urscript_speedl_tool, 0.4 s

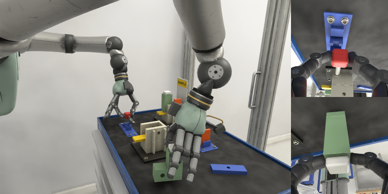R 63 287 460, -42 90 -7, 15 -1 -99, 24, tips 0 -23 129, 23 87 141, 0 19 131, -23 87 140. L -79 311 820, 17 90 -39, 92 0 39, 18, tips 0 19 144, 23 -89 140, 0 -16 146, -23 -89 140. Base. Camera 370, 0 27 96, 100 0 0

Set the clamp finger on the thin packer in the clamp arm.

speedl(in_tool([-0.024, -0.042, -0.059, 0.21, 0.01, 0.53]), a=5) # right
rq_move(237) # right
set_thumb([0.000, 0.000, 0.000]) # right
set_index([0.000, -0.008, 0.005]) # right
set_middle([0.000, 0.000, 0.000]) # right
set_ring([0.000, -0.013, 0.008]) # right
speedl(in_tool([-0.159, 0.060, 0.022, 0.00, -0.05, 0.02]), a=5) # left
rq_move(250) # left
set_thumb([0.000, 0.000, 0.000]) # left
set_index([0.000, 0.005, 0.002]) # left
set_middle([0.000, 0.000, 0.000]) # left
set_ring([0.000, 0.005, 0.002]) # left
set_base([0.000, 0.000, 0.000])
